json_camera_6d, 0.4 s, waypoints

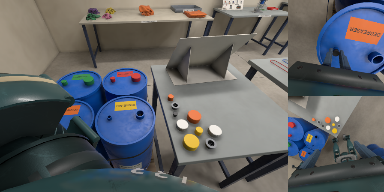R 212 -151 190, 0 72 69, 77 45 -46, 110. L -445 107 568, 0 72 70, 100 -5 6, 21. Base. Head 40 44. Camera 501, 0 -72 -69
{"right": {"position": [0.212, -0.151, 0.190], "rotation": [0.643, -0.532, 0.551, 0.766, 0.447, -0.462], "gripper": 0.110}, "left": {"position": [-0.445, 0.107, 0.568], "rotation": [-0.077, -0.694, 0.716, 0.997, -0.051, 0.057], "gripper": 0.021}, "base": [0.000, 0.000, 0.000], "head": [0.698, 0.767]}

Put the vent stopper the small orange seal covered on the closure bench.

{"right": {"position": [0.212, -0.151, 0.191], "rotation": [0.642, -0.532, 0.552, 0.766, 0.446, -0.462], "gripper": 0.110}, "left": {"position": [-0.444, 0.103, 0.565], "rotation": [-0.076, -0.694, 0.716, 0.997, -0.052, 0.056], "gripper": 0.001}, "base": [0.000, 0.000, 0.000], "head": [0.697, 0.767]}
